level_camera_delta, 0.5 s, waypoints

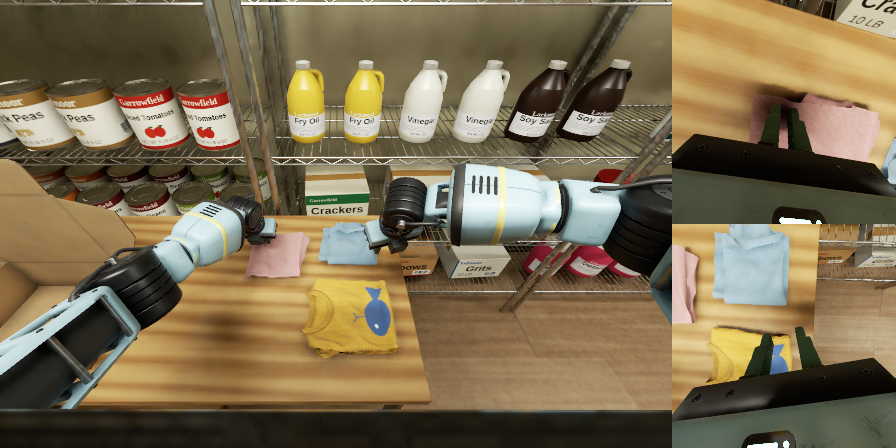R 120 483 420, 0 94 35, 97 -9 24, 32. L -232 622 570, 0 92 38, 100 0 -1, 12. Base. Head 0 44. Camera 1439, 0 69 72, 100 0 0

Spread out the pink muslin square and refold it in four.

R500500501 L497505499499500501492 B500500500 E500500
